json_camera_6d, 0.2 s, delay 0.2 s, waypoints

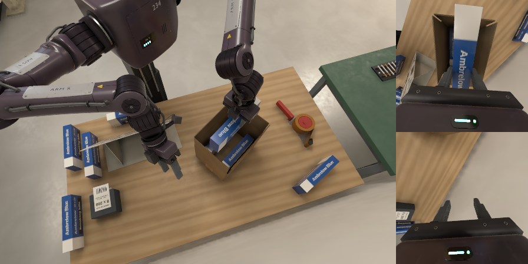R -83 124 630, 27 79 55, 74 20 -65, 56. L 142 -48 729, 3 38 92, 73 62 -28, 43. Base. Camera 1069, -3 -38 -92
{"right": {"position": [-0.083, 0.124, 0.630], "rotation": [0.619, -0.585, 0.524, 0.737, 0.200, -0.646], "gripper": 0.056}, "left": {"position": [0.142, -0.048, 0.729], "rotation": [0.685, -0.682, 0.256, 0.728, 0.624, -0.283], "gripper": 0.043}, "base": [0.000, 0.000, 0.000]}

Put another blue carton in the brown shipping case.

{"right": {"position": [-0.083, 0.124, 0.629], "rotation": [0.615, -0.593, 0.520, 0.739, 0.203, -0.643], "gripper": 0.056}, "left": {"position": [0.143, -0.043, 0.744], "rotation": [0.674, -0.692, 0.258, 0.738, 0.616, -0.275], "gripper": 0.030}, "base": [0.000, 0.000, 0.000]}
